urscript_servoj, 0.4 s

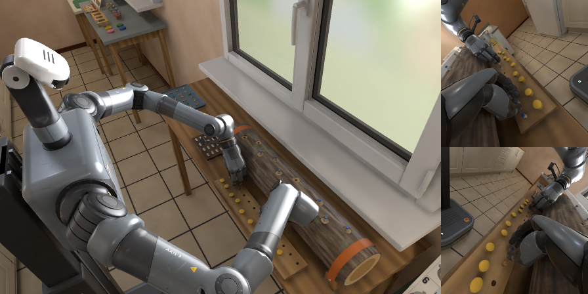R joints 44 61 -56 95 107 -63 -69, 526 -191 900, 0 0 -100, -13 99 0, 13, tips 16 32 124, 25 62 125, 6 62 124, -13 41 67. L joints 49 51 -64 101 92 -53 -45, 516 58 898, 0 0 -100, 4 100 0, 13, tips 17 -32 123, 25 -62 125, 6 -62 124, -13 -40 67. Torso joints 738. Base. Camera 197 -682 1802, 26 69 -67, 90 -43 -10
servoj([0.7676, 1.0636, -0.9726, 1.6517, 1.8603, -1.1051, -1.2086]) # right
rq_move(219) # right
set_thumb([0.016, 0.032, 0.124]) # right
set_index([0.025, 0.062, 0.125]) # right
set_middle([0.006, 0.062, 0.124]) # right
set_ring([-0.013, 0.041, 0.067]) # right
servoj([0.8616, 0.8849, -1.1193, 1.7625, 1.6087, -0.9191, -0.7886]) # left
rq_move(220) # left
set_thumb([0.017, -0.032, 0.123]) # left
set_index([0.025, -0.062, 0.125]) # left
set_middle([0.006, -0.062, 0.124]) # left
set_ring([-0.013, -0.040, 0.067]) # left
set_torso([0.738])
set_base([0.000, 0.000, 0.0000])

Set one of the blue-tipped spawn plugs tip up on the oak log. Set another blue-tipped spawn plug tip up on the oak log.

servoj([0.7638, 1.0562, -0.9748, 1.6427, 1.8562, -1.1012, -1.2149]) # right
set_ring([-0.013, 0.040, 0.066]) # right
servoj([0.8577, 0.8801, -1.1208, 1.7551, 1.6070, -0.9156, -0.7948]) # left
set_middle([0.006, -0.061, 0.124]) # left
set_base([0.000, 0.000, 0.0001])
